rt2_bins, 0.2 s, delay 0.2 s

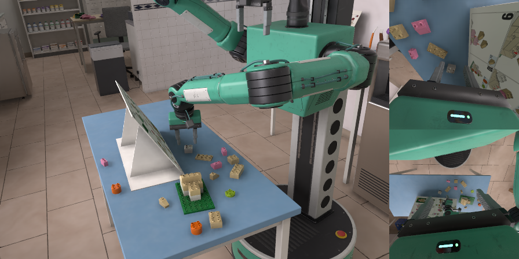R 260 -5 467, 0 0 -100, 0 100 0, 110. L 475 -119 88, -12 -19 -97, 85 -52 0, 49. Base. Camera 1025 807 645, -48 -76 -43, -83 56 -6

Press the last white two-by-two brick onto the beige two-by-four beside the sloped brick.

0 128 128 128 128 128 128 0 121 115 117 122 131 124 143 128 128 128
